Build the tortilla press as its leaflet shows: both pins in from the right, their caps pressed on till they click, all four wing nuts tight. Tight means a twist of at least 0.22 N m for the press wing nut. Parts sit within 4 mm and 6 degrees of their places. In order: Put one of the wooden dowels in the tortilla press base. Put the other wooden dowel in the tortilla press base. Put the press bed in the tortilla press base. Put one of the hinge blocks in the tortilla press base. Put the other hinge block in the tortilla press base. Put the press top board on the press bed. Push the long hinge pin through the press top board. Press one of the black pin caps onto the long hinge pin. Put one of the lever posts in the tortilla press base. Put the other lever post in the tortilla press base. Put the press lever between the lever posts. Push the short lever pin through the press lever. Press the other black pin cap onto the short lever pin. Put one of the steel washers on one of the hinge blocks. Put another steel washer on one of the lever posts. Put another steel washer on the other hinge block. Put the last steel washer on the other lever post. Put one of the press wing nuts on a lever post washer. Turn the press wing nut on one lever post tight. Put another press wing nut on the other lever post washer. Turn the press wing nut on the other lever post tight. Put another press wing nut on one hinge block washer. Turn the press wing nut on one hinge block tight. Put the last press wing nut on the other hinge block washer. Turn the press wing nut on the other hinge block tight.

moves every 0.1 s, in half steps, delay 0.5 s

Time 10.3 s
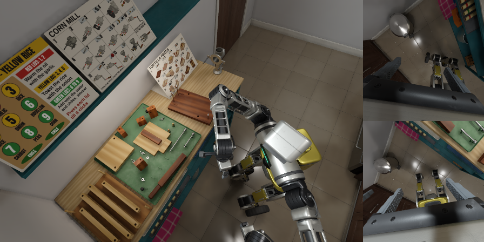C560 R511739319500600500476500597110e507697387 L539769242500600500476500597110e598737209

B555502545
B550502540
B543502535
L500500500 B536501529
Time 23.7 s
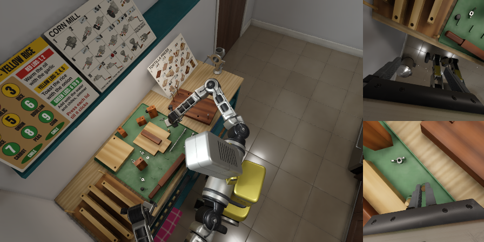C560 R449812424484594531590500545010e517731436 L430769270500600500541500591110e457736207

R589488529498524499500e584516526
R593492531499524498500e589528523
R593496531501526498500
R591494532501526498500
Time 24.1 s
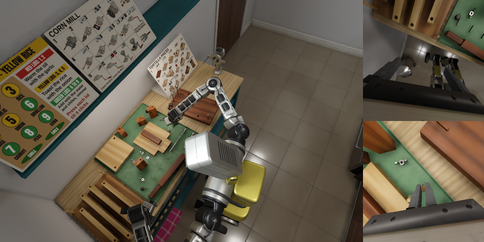C560 R451805425484594531590501543010e519728437 L430769270500600500541500591110e457736207

R591494530501524498500
R587496529502524501500
R567508521502518501500
R540518513501510498500
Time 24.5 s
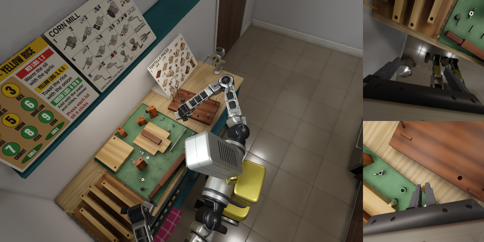C560 R473802432491594533597501523010e542733442 L430769270500600500541500591110e457736207

R519514507
R506504502501502498500
hold
hold
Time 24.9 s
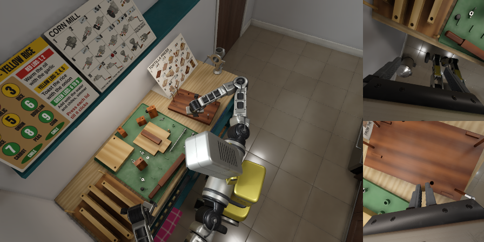C560 R490802438496594534600502508010e558738442 L430769270500600500541500591110e457736207

R500510500
R501520498
R499522498
R498522499
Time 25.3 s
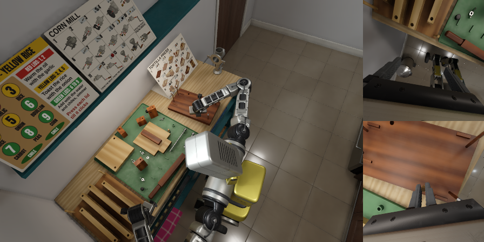C560 R494804439498594534600500504010e563741441 L430769270500600500541500591110e457736207

R500522500
R500522500
R500514500
hold
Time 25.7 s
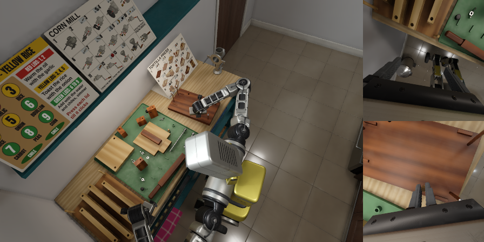C560 R494807438499594534600500504010e562741442 L430769270500600500541500591110e457736207

hold
R501504498498500501518
hold
R502502501500500500500
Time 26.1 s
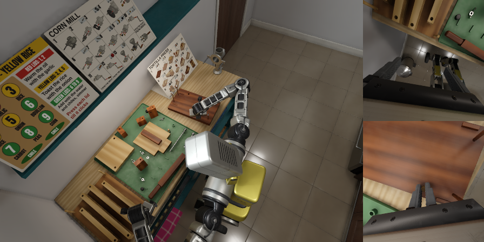C560 R494811438499594535600500504010e561741442 L430769270500600500541500591110e457736207

R502502501
R498490499
R493466496498502499500
R471458484493510502500
R438474468488520507500e435482509
